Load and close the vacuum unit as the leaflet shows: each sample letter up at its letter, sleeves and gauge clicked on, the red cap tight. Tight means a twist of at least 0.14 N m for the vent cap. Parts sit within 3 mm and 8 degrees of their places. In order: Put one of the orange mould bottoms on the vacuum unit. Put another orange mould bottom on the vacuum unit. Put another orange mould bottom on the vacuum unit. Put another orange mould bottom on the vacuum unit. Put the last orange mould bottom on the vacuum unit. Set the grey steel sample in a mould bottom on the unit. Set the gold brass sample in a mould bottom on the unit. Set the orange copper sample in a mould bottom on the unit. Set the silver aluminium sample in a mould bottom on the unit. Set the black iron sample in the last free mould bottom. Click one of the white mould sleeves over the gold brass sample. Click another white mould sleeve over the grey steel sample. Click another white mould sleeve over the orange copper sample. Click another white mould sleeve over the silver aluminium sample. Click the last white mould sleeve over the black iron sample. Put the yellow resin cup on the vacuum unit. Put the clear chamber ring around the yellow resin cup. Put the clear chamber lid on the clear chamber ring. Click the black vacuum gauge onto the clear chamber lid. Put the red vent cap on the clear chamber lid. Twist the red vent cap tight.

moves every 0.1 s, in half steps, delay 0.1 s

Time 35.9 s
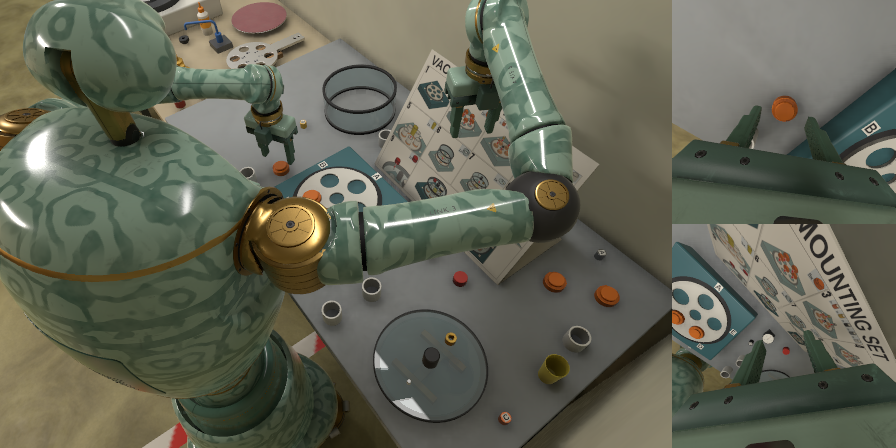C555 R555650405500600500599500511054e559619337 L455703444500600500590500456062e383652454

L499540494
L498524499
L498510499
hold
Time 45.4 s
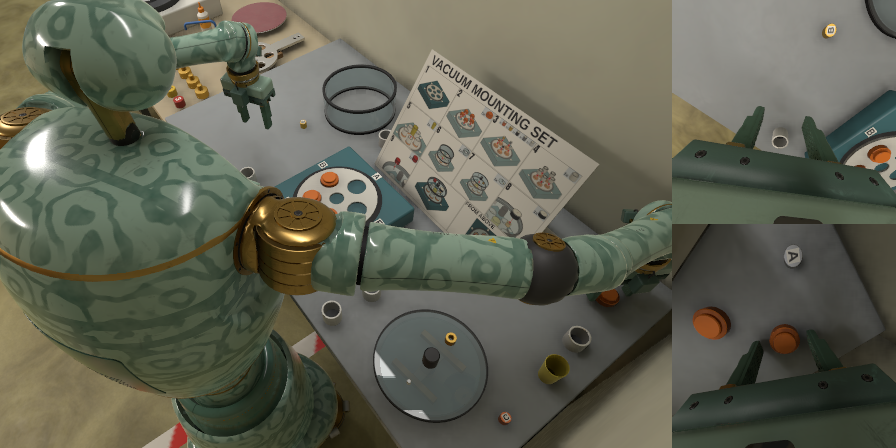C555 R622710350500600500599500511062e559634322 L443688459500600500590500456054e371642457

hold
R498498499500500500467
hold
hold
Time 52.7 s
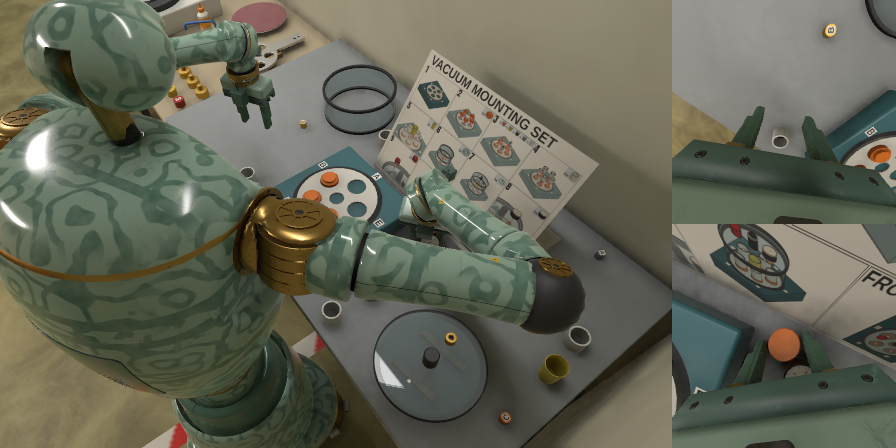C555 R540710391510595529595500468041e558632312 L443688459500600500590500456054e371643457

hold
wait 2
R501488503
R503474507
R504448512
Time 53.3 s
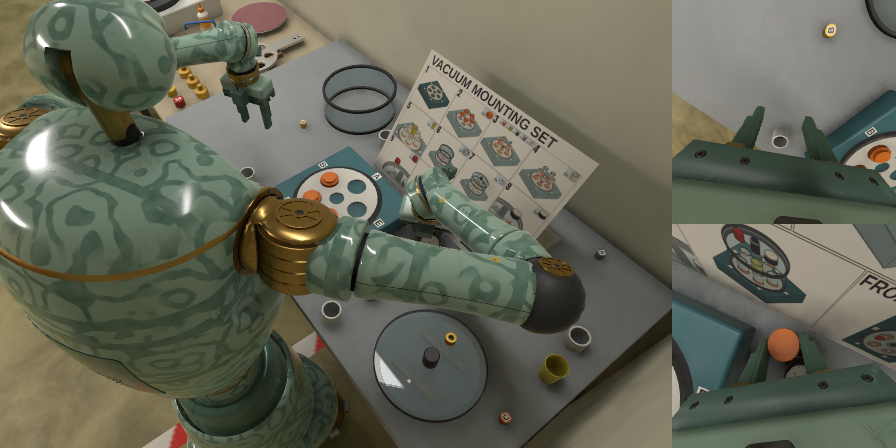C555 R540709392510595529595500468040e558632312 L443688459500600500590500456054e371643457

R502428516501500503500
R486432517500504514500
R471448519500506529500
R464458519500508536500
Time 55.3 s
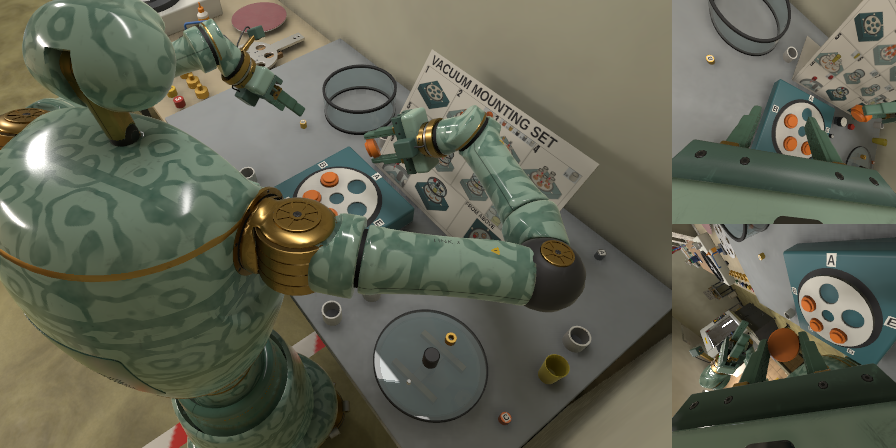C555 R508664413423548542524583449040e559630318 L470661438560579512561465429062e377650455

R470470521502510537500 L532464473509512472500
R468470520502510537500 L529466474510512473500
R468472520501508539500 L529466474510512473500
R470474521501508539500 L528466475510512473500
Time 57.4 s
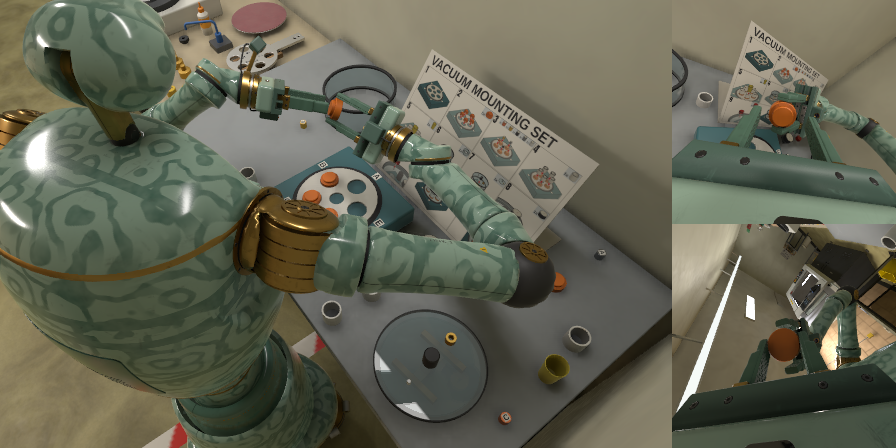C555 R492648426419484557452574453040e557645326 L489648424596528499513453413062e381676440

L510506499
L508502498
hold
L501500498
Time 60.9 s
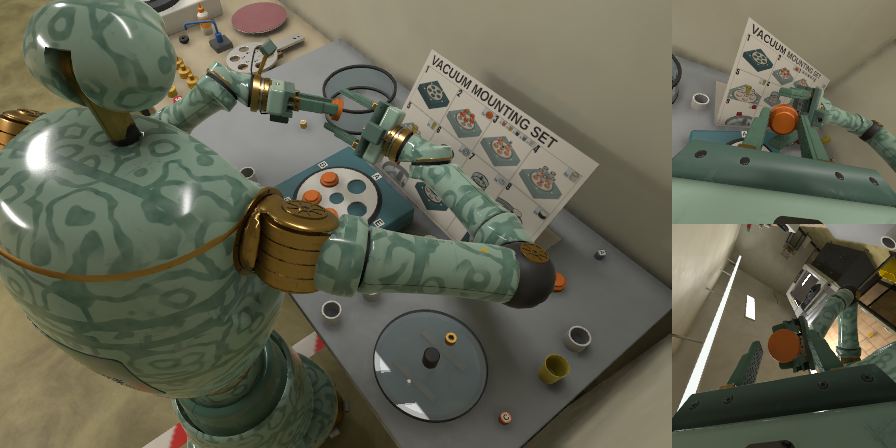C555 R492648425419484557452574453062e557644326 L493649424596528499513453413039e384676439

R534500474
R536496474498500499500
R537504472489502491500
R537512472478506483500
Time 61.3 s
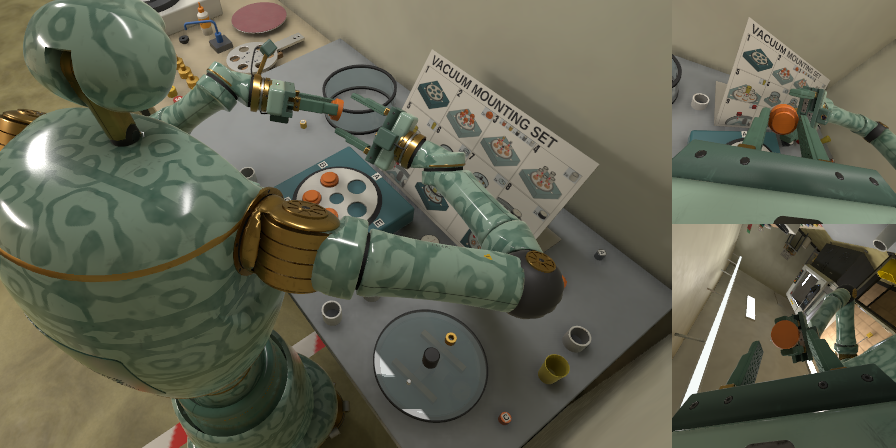C555 R498649421419484557452574453062e558641320 L493649424596528499513453413039e384676439

R540516471472508477500
R541516470472508477500
R541518470472508477500
R542518468472508477500 L501502498501500503500
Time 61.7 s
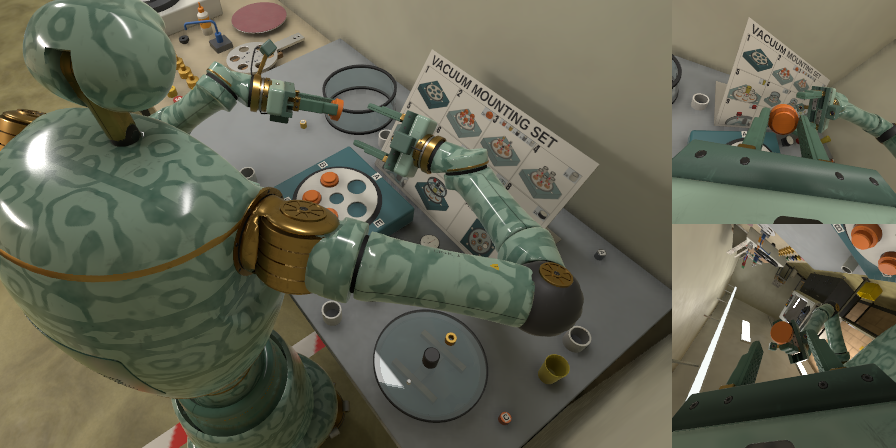C555 R507652415422507562460571442062e557632310 L493649424596528499513453413039e384676439

R542518468472508477500 L509518494502502516500
R542518468472508477500 L518538488505502529500e536476511
R544518469472510477500 L519546486505502537500
R543516466472508477500 L517548485505502539500
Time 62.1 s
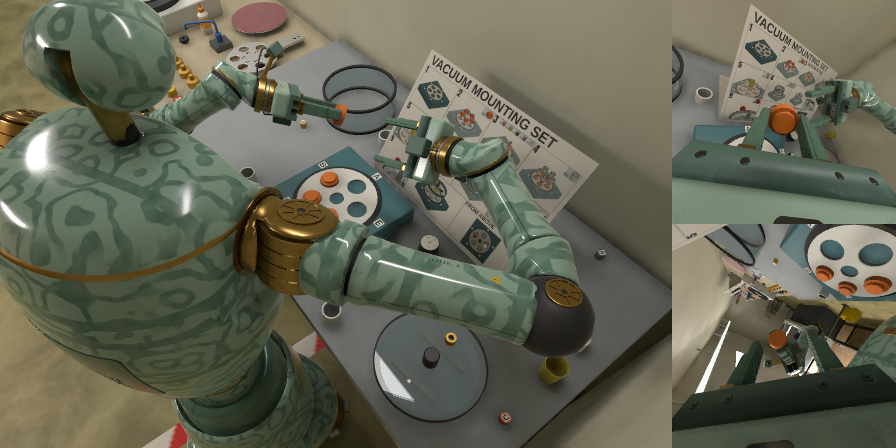C555 R516656408429532563467564430062e555626302 L495653423593538499517456412039e388674441

R542516465470508476500 L513546487505502539500
R543516466470508476500 L512544489505502539500
R545516467472508477500 L511544490505502539500
R545516467472508477500 L508544491505502539500
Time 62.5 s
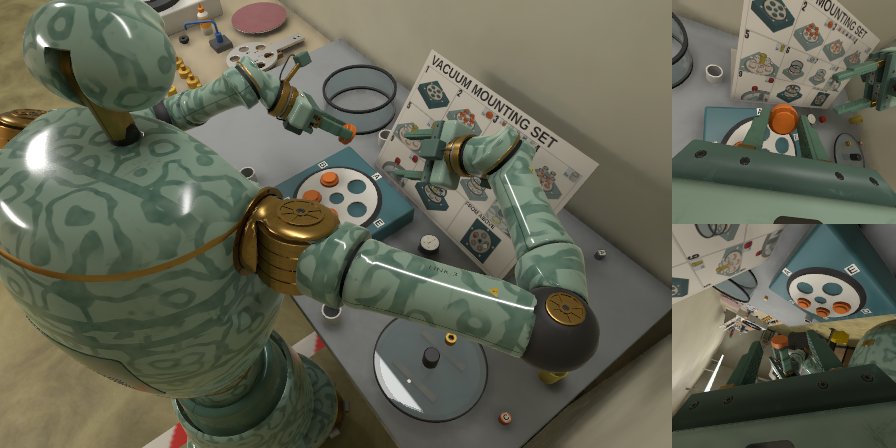C555 R525660401441556557472553420062e553623297 L499663420578562499526466410039e397665443

R545516465470508476500 L508544491504502538500
R543516463470508476500 L507542490505502537500
R543516463472508477500 L507542490507502538500
R546514463472508477500 L505542492505502539500
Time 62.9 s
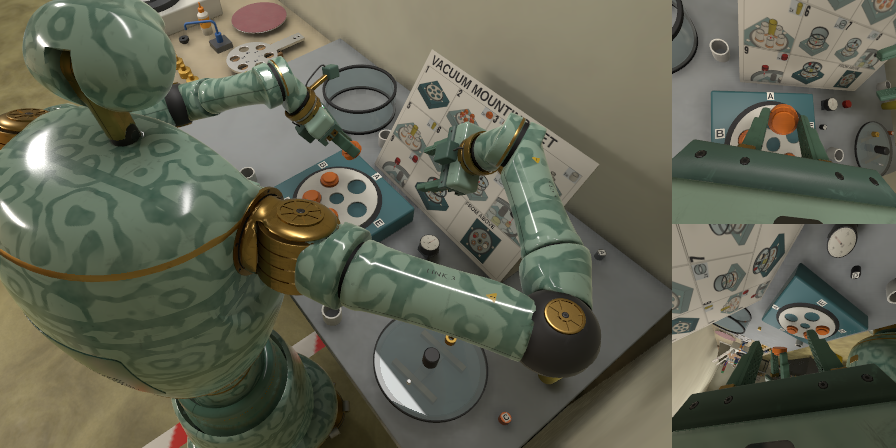C555 R535664394455576547475539412062e553622296 L501673418558581501533478408039e407657444

R546514463470508476500 L505542492505504539500
R544514462470508476500 L505540492505504537500
R544514462472508477500 L505540492505502537500
R544512462472508477500 L503538492506502535500
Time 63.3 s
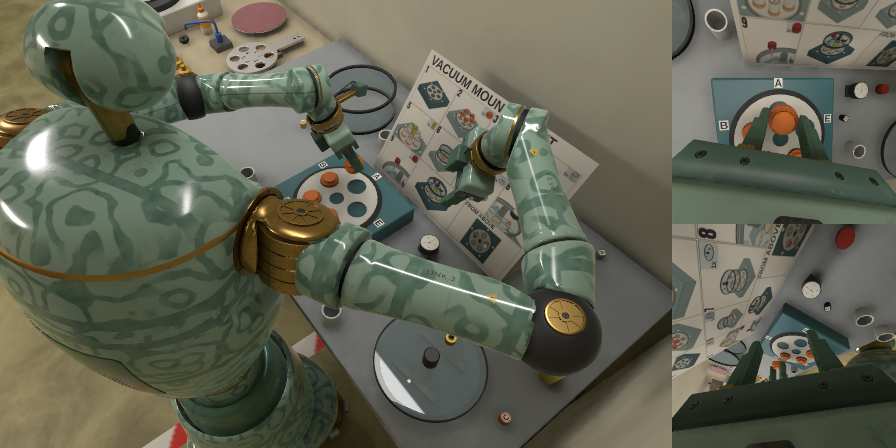C555 R545667386472591532474525407062e553622296 L502682416533594503534491407039e419649440

R544512462470508476500 L502536494505500522500
R543512463469508478500 L501532498502500508500
R543510463469508478500 L498520499
R540510464473506480500
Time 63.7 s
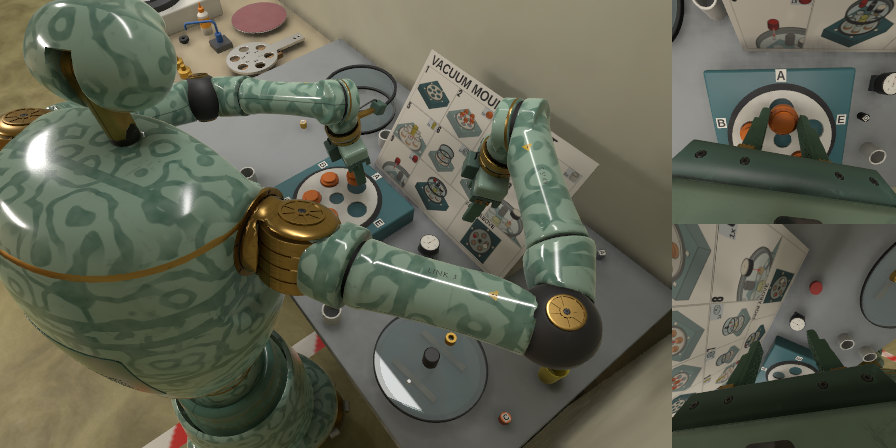C555 R555669378490599513471509405062e554622299 L503691415516599506535500406039e426647434

R524506475483502486500
R507502490 L500498500
hold
hold
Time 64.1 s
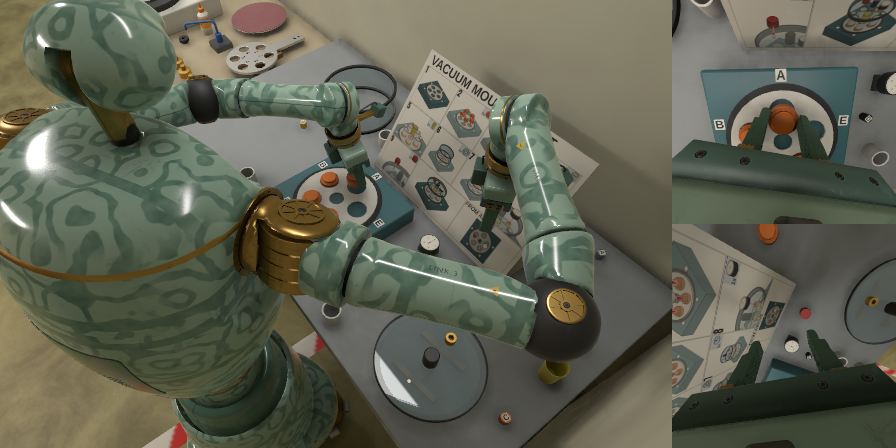C555 R561671372500600500468500405062e555623301 L503691415516598506535500406039e425647434

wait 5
L498498499
hold
hold
hold
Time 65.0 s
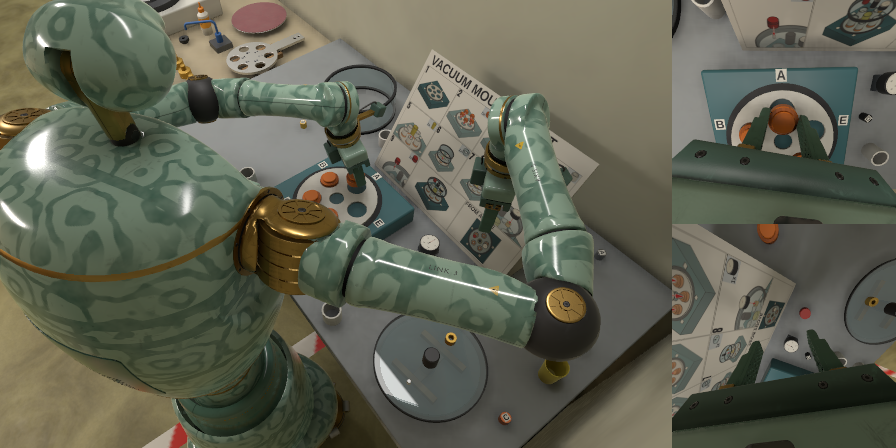C555 R560671373500600500469500405062e555623301 L502691415516598506535500406039e425647435

L497516501
L497530501
L500530500
L500522500
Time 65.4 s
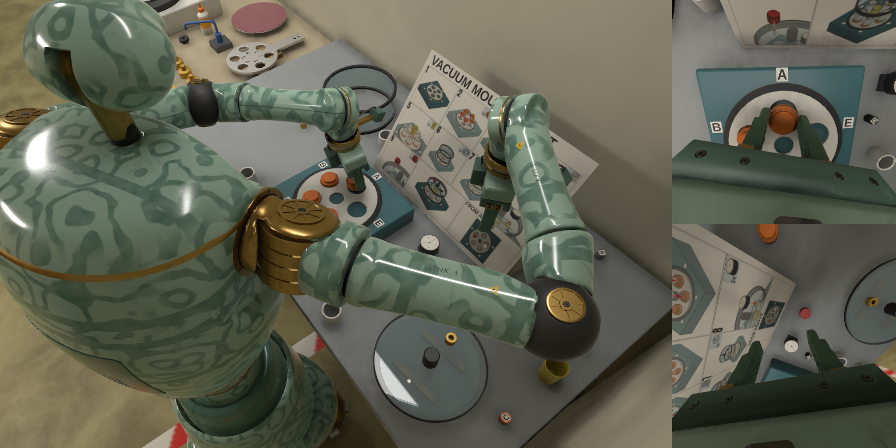C555 R560671373500600500469500405062e555623301 L502695415516599506535500406039e425649434

L500518500e497518493
L498516499
hold
hold
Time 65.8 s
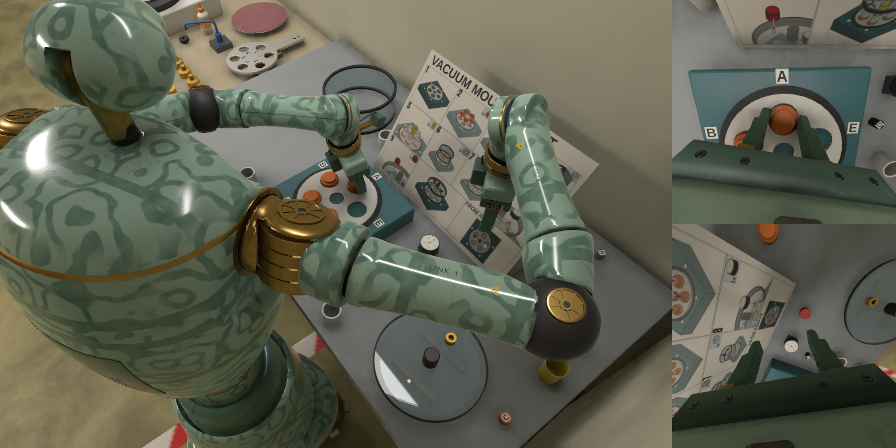C555 R560671373500600500469500405062e555623301 L503698416517598506535500406039e425652433

L497504498499500502515
L497502498
hold
hold
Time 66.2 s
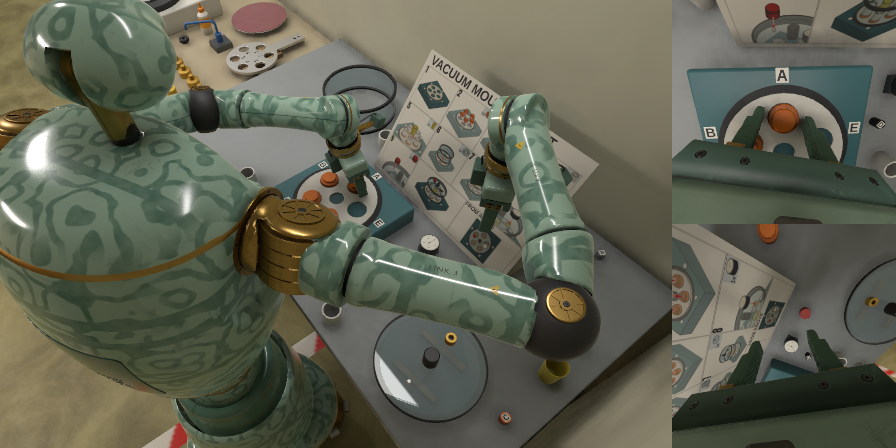C555 R560671373500600500469500405062e555624301 L503699415517598506535500406054e424652433

L498498499
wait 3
R515504477500506500500 L498480499
R532506454500510500500 L496462502
R550492437500514500500 L481454519499500502500
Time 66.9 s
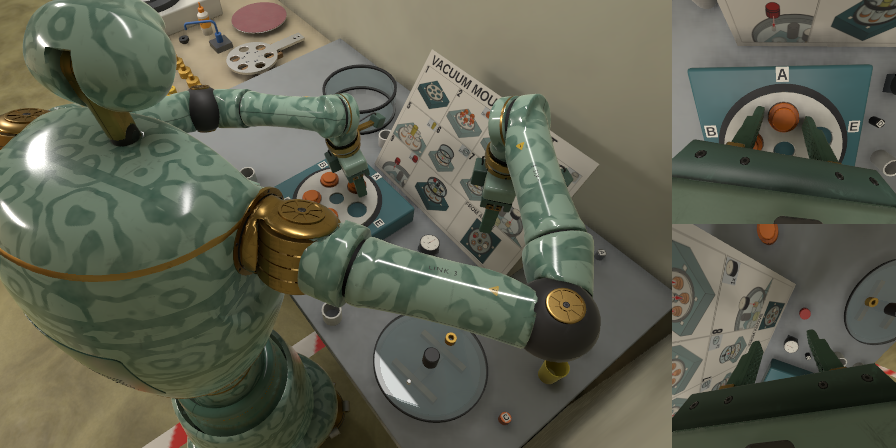C555 R562671371500600500467500406062e554623299 L502697415516598506535500406054e425652433

R566476436500518500500e480486461 L461456541497500505500
R579466444498518499500 L447468563497500508500
R588468457498518499500 L438482574497500508500
R592488472498518499500 L433492578497500508500
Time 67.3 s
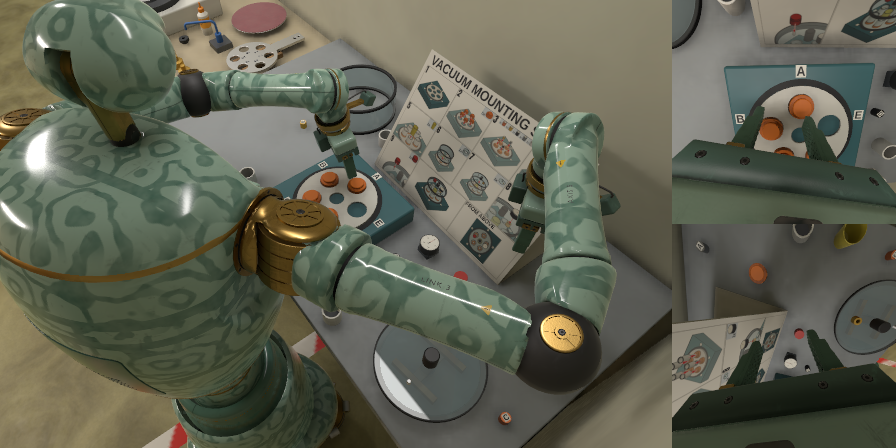C555 R575668359500600500456500410062e550619291 L495689423514599505534500406054e419646440

R588514486498516499500 L430498578497500508500
R570546495498512499500 L432502580497500508500e439502532
R551568502499508497500 L432502580497500508500e442504527
R533574505 L431502577497498508500e443500525
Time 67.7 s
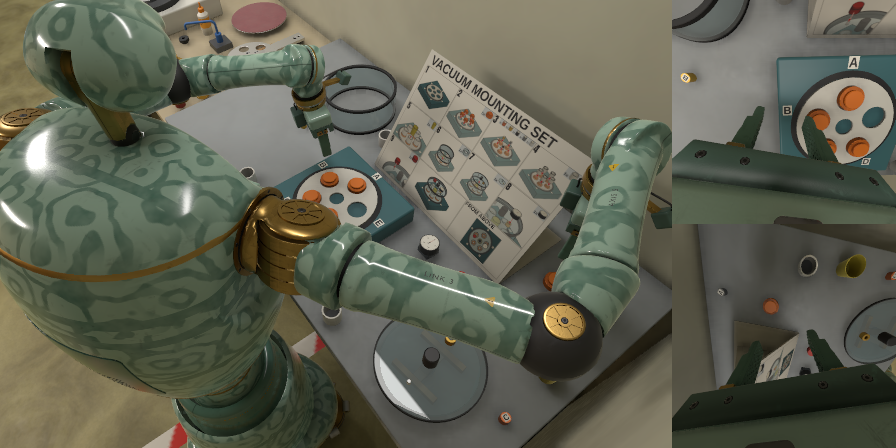C555 R593670355499600500446499416062e552621295 L482688440509600503534500406054e406646449

R521572504 L431502577497498508500e445498522
R512574503 L435500574497500508500
R506574502 L439500568497500508500
R503574499 L451498554498500506500
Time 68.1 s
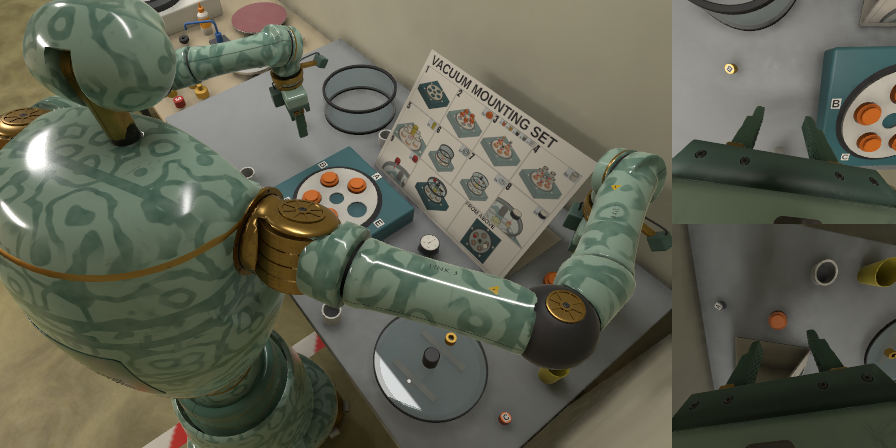C555 R598686355500600500445500417062e554624299 L467688456504600501534499406054e394646454

R502568501 L464496541499500504500
R500554500 L480498523
R500538500 L493498507
R498518499
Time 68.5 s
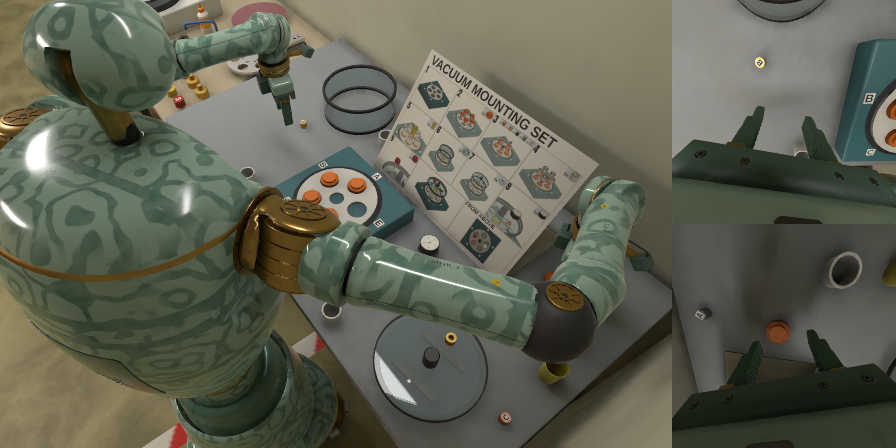C555 R599700355500600500445500417062e555627301 L460688465501600500534499406054e388644455

R498504499
hold
hold
hold
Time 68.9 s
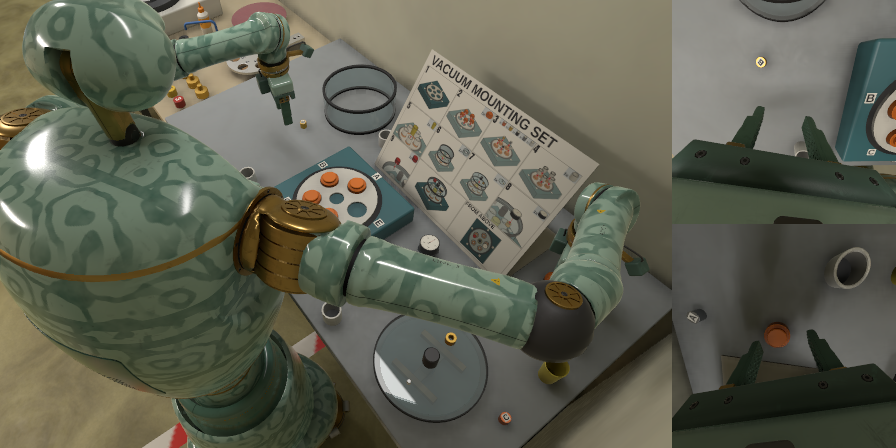C555 R599702355500600500445500417062e555627302 L460688465501600500534500406054e388644455

R504510512
R505522522
R504528517
R501526506
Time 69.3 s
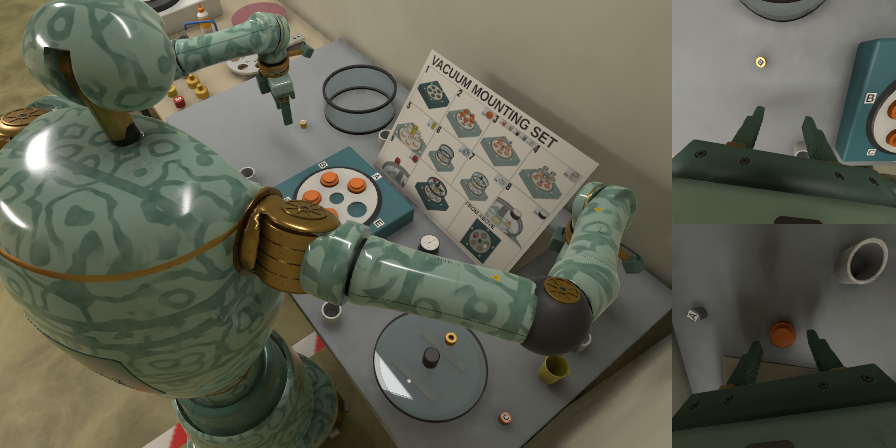C555 R600706358500600500445500417062e556629304 L460688465501600500534500406054e388644455

R498522499
R498518499
R500510500
hold
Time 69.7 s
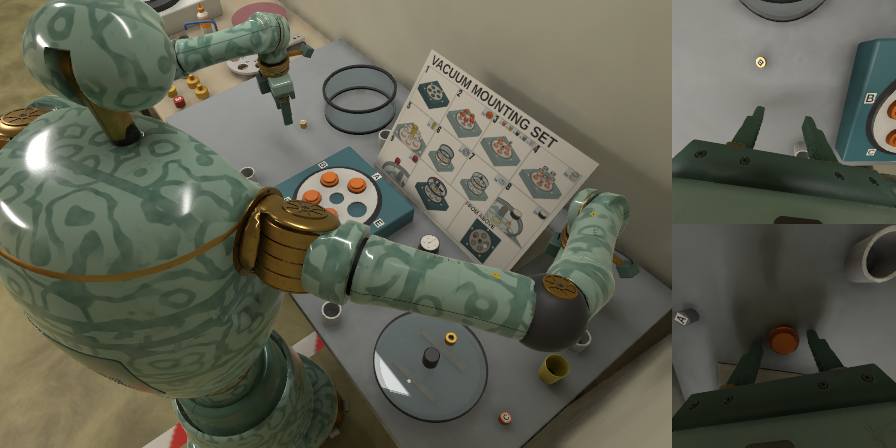C555 R600710359500600500445500417062e556631306 L460688465501600500534500406054e388644455

hold
R498498499500500500467
hold
hold
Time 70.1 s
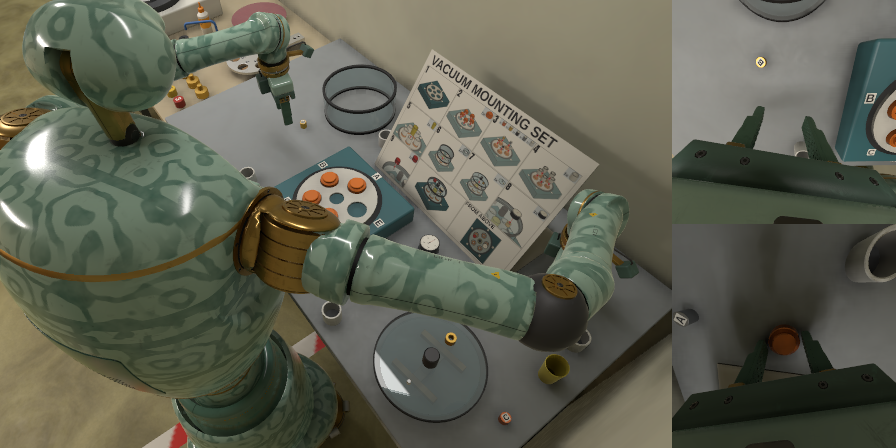C555 R600710359500600500445500417039e556631306 L460688465501600500534500406054e388644455

hold
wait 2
R500476500
R498452499
R488438492
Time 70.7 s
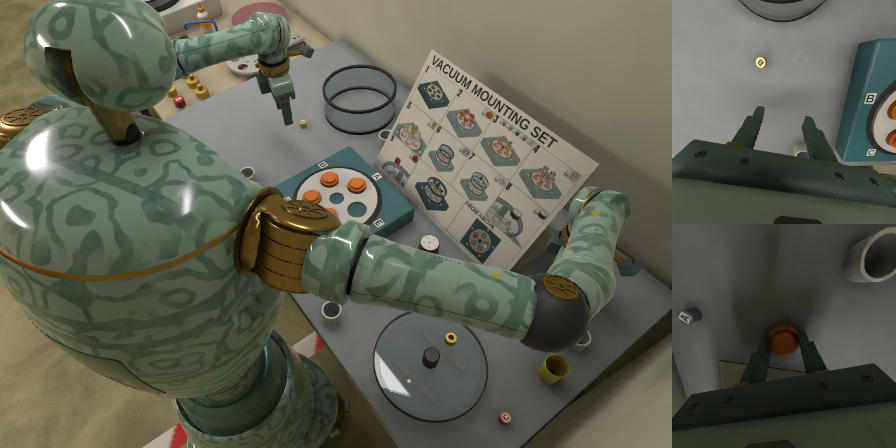C555 R600707359500600500445500417039e556631306 L460688465501600500534500406054e388644455

R474438488
R462446482
R453456481
R443462482
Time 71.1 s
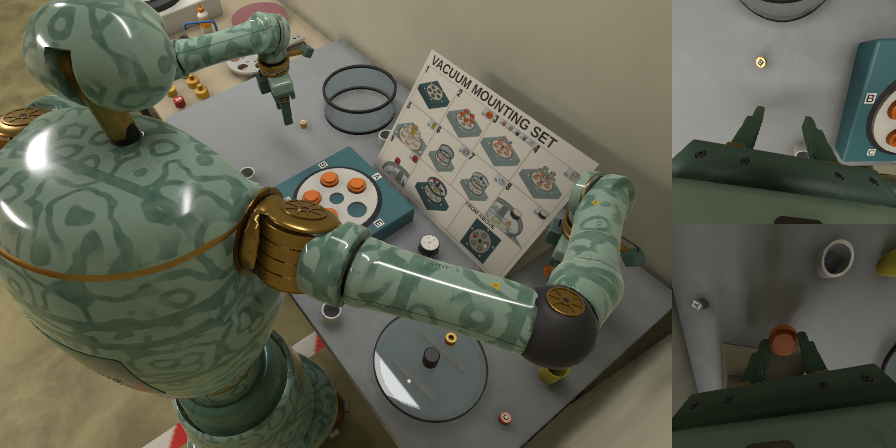C555 R594695356501600500445500417039e554625299 L460688465501600500534500406054e388644455

R434466484
R423466486501500503500e475476455
R411466490
R406468501
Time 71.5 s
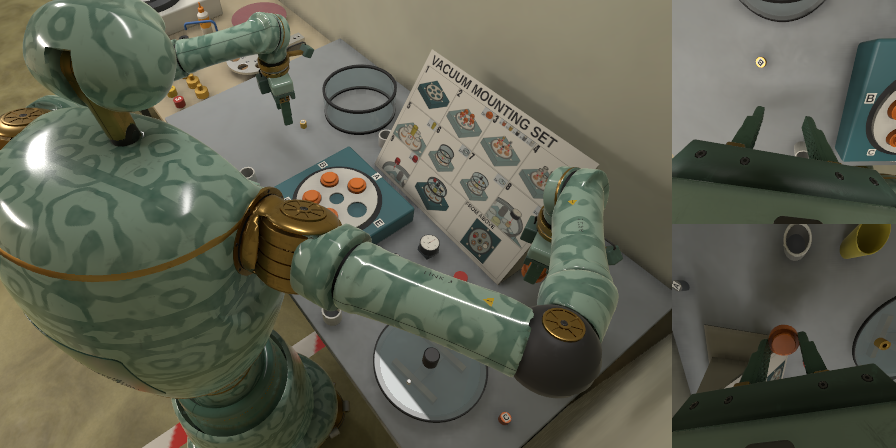C555 R579688353501600500445500417039e549618290 L460688465501600500534500406054e388644455

R407472511
R411478523
R412482533
R410484546
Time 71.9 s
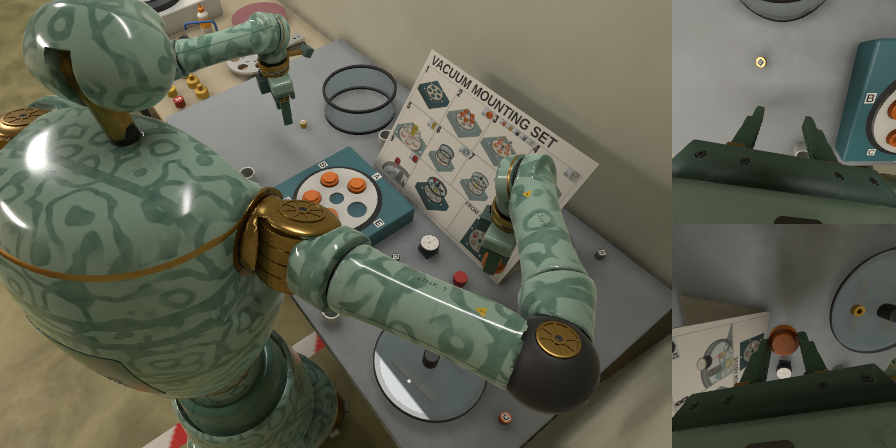C555 R560683356501600499445500417039e546616286 L460688465501600500534500406054e388644455

R408484557502500501500
R409488567
R409490574
R408494579
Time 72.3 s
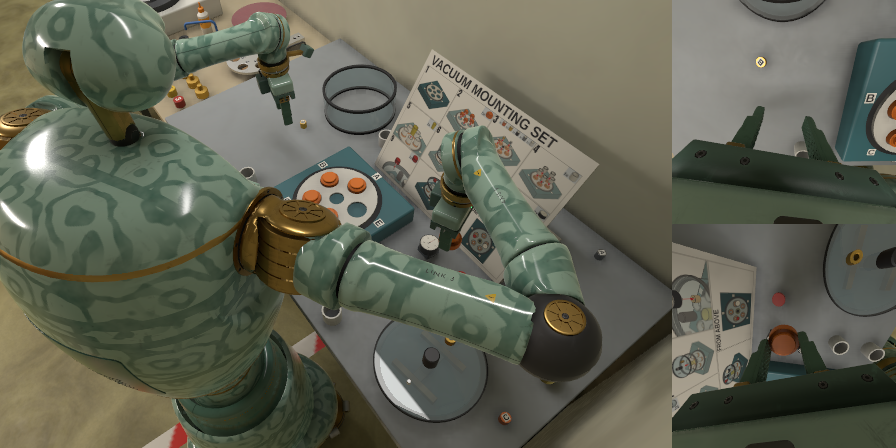C555 R541680368501600500445500417039e552621294 L460688465501600500534500406054e388644455

R411498578e532554619
R411500578
R411502578502500501500
R408510571
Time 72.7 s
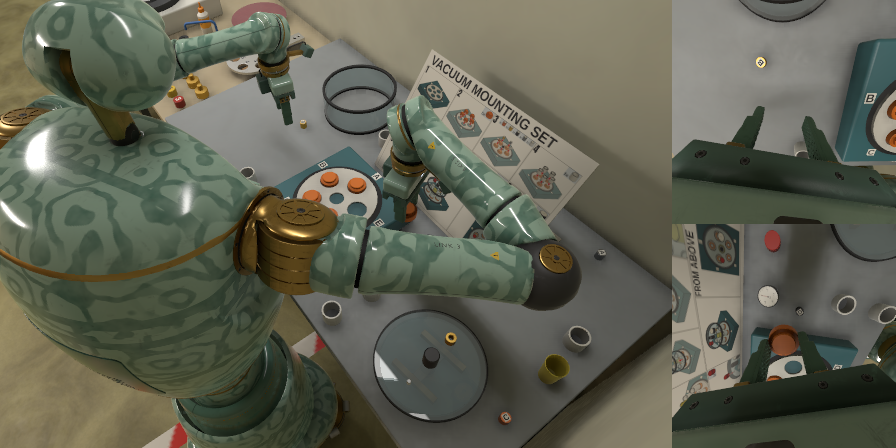C555 R523679385501600499445500417039e559632320 L460688465501600500534500406054e388644455

R408518564
R418530549
R435540534
R464542515
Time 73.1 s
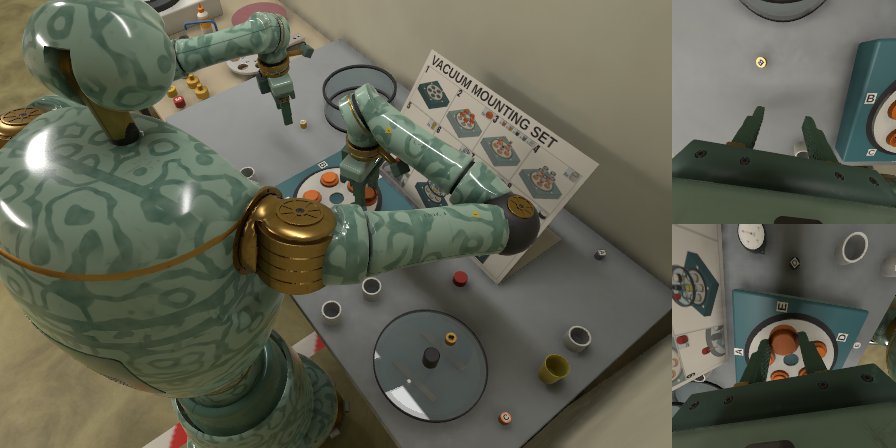C555 R505684397501600499445500417039e556641346 L460688465501600500534500406054e388644455

R488536504
R501520498
R501506498
hold
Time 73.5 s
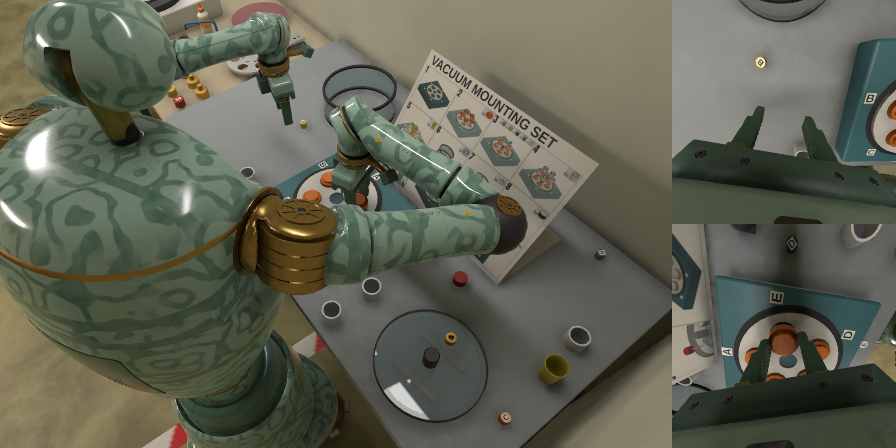C555 R502691398500600500445500417039e554646349 L460688465501600500534500406054e388644455

hold
hold
R498516503
R496530507
R497530505
